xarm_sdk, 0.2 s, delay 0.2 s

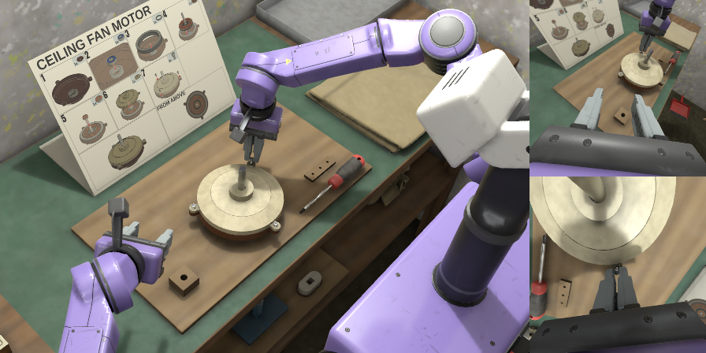R 562 -210 903, 0 0 -100, 87 49 0, 8. L 485 132 1026, 40 -73 -55, -87 -49 1, 46. Base. Camera -27 532 1924, 39 -53 -75, -74 -66 8
right.set_servo_cartesian([561.8, -210.1, 903.2, 179.9, -0.1, 119.1])
right.set_gripper_position(74)
left.set_servo_cartesian([484.6, 132.2, 1026.2, 179.0, -56.4, -60.0])
left.set_gripper_position(415)
base.move(0.0, 0.0, 0.0)

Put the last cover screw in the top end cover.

right.set_servo_cartesian([561.7, -209.4, 892.4, 180.0, 0.4, 119.1])
right.set_gripper_position(56)
left.set_servo_cartesian([484.6, 132.1, 1026.2, 179.0, -56.4, -60.0])
